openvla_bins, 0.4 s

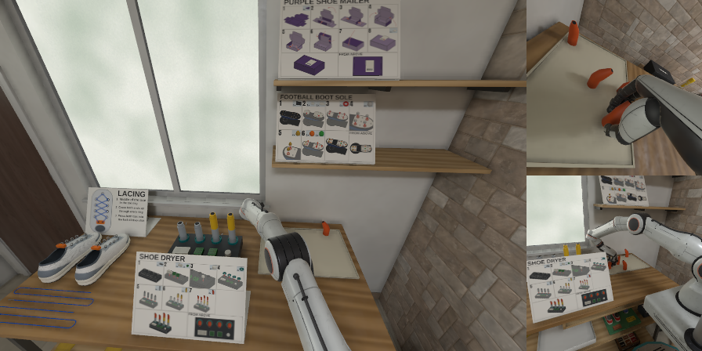R 76 390 983, 1 87 49, 94 15 -30, 26, tips 21 42 177, 34 88 178, 9 91 178, -14 61 80, -31 60 72. Base. Camera 853, 0 -89 -46

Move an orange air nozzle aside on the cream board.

129 133 131 128 128 129 20 128 128 128 128 128 128 128 128 128 128 128 128 128 128 128 128 128 128
